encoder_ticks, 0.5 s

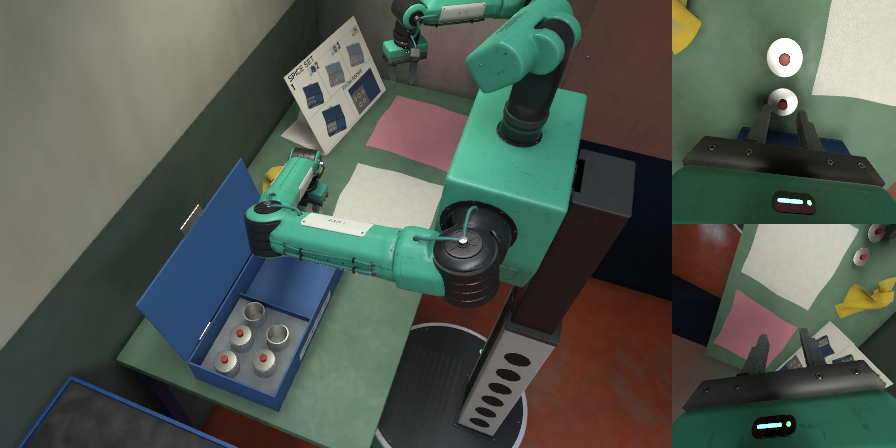R joints 87 89 -78 132 -84 97 -87, 382 -415 1220, -1 1 -100, 76 64 0, 44. L joints 76 0 -110 75 -99 68 -10, 542 -103 925, 0 1 -100, -100 0 0, 36. Torso joints 822. Base. Camera 84 794 2135, 24 -57 -78, -93 -37 -1
3038,3059,1160,3547,1096,3149,1059,44,2914,2045,797,2899,920,2820,1930,36,822,0,0,2048

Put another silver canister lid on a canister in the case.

3038,3059,1160,3546,1096,3149,1059,44,2905,2044,793,2890,914,2812,1926,36,822,0,0,2048
